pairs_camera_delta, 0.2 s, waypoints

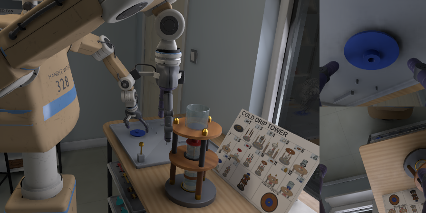R 11 41 733, -5 94 32, -10 -33 94, 126, tips 0 -74 146, 0 74 147. L -122 119 1619, 13 74 67, -92 -16 36, 99, tips 0 58 146, 0 -57 147. Base. Camera 687, 5 -94 -33

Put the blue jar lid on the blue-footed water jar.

R: position x=+0 y=+0 z=+0 rotation rx=+0.1 ry=+0.0 rz=+0.0 index index_x=+0 index_y=+0 index_z=+0 | L: position x=+0 y=+19 z=+7 rotation rx=+0.0 ry=-0.2 rz=+0.2 grip=-1 thumb thumb_x=+0 thumb_y=+0 thumb_z=+0 index index_x=+0 index_y=+0 index_z=+0
